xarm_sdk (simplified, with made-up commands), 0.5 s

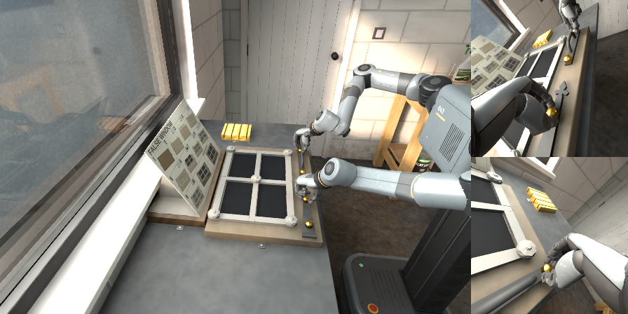R 552 -226 27, 0 0 -100, 56 -83 0, 16, tips 17 31 123, 25 64 124, 6 64 124, -13 41 57. L 550 101 26, 1 0 -100, -69 72 0, 16, tips 17 -30 123, 25 -64 125, 6 -62 124, -13 -42 57. Base. Camera 704 861 718, 12 -81 -57, -99 -13 -1
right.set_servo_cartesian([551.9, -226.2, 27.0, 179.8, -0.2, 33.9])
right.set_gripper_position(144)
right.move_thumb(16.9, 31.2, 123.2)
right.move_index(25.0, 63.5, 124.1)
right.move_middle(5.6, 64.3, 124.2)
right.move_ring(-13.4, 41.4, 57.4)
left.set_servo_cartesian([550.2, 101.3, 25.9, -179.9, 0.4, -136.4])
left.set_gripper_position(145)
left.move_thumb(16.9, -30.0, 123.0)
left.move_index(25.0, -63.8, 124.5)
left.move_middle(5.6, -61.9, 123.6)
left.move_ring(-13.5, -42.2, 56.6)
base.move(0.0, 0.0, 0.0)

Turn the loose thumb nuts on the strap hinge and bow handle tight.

right.set_servo_cartesian([550.2, -228.7, 27.1, 179.8, 0.1, 30.5])
right.set_gripper_position(9)
right.move_thumb(19.1, 52.0, 116.3)
right.move_index(24.0, 54.6, 121.1)
right.move_middle(5.6, 53.2, 120.2)
right.move_ring(-13.4, 42.4, 56.4)
left.set_servo_cartesian([549.6, 100.4, 26.7, -180.0, 0.3, -139.7])
left.set_gripper_position(19)
left.move_thumb(18.8, -46.4, 118.1)
left.move_index(24.0, -53.8, 121.4)
left.move_middle(5.6, -56.3, 121.6)
left.move_ring(-13.4, -42.3, 56.5)
